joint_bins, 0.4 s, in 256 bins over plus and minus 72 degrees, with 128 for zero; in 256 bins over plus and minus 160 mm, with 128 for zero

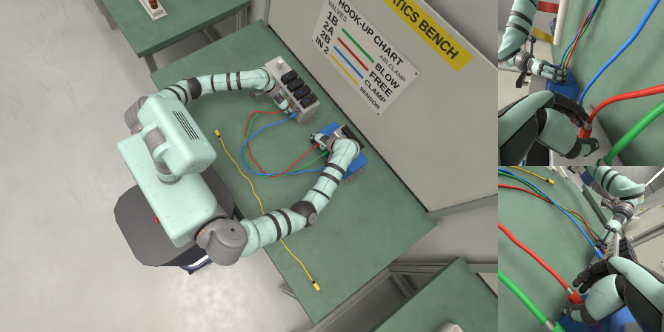R joints 63 24 -28 54 108 -93 -45, 607 -92 66, 11 6 -99, -6 100 5, 26, tips 13 20 104, 20 59 106, 5 58 105. L joints 48 35 -30 82 89 -68 -50, 606 126 63, 49 -3 -87, -3 100 -6, 27, tips 13 -20 104, 20 -59 105, 6 -59 105. Torso joints 250. Base. Camera 58 -301 1183, 21 25 -95, 83 -56 4

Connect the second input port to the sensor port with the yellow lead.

128 129 128 130 128 127 130 83 128 128 128 128 128 128 128 128 128 128 129 128 129 128 127 129 85 128 128 128 128 128 128 128 128 128 128 128 128 128
